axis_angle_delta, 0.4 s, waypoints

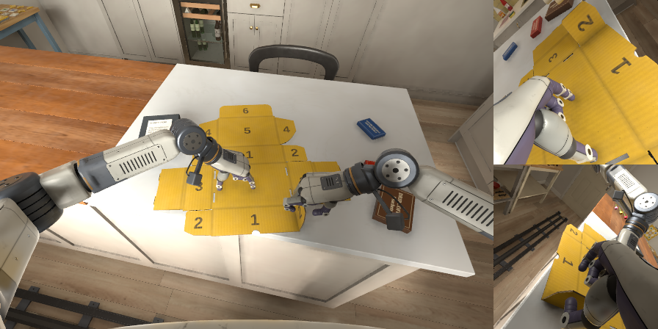R 381 -133 75, 1 23 -97, 3 97 23, 27, tips 16 18 107, 16 76 107, 6 44 74, -10 40 66, -22 39 60. L 493 31 16, 1 1 -100, -5 100 1, 56, tips 15 1 125, 15 -97 126, 6 -44 66, -10 -42 59, -21 -40 54. Base. Head 0 52. Camera 122 1 593, 62 0 -79, 0 -100 0

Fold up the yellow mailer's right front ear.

right position: -3.0 3.5 -5.0; rotation: -0.01 0.18 -0.98 1.3; gripper: 2.8; thumb: 0.0 0.0 0.0; index: 0.0 0.0 0.0; middle: 0.0 0.0 0.0; ring: 0.0 0.0 0.0; little: 0.0 0.0 -0.1
left position: -0.1 0.1 -1.4; rotation: 0.89 0.25 -0.38 2.2; gripper: 6.2; thumb: 0.0 0.4 0.0; index: 0.0 -0.2 0.0; middle: 0.0 0.0 0.5; ring: 0.0 0.1 0.4; little: 0.1 0.1 0.3
base: 0.0 0.1 0.0
